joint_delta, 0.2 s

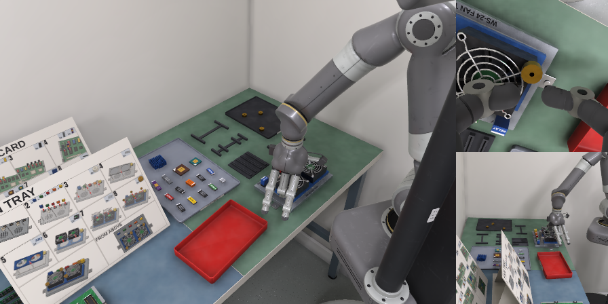R joints -33 9 0 136 -10 41 -118, 362 197 71, 0 0 -100, -77 64 0, 20, tips 0 -24 158, 30 124 157, 0 19 159, -30 124 157. Torso joints 736. Base. Camera -386 576 885, 75 -19 -63, -27 -96 -3

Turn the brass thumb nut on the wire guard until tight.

R494476505532500490515502t500500500i500500501m500501500r500500500 B500500500
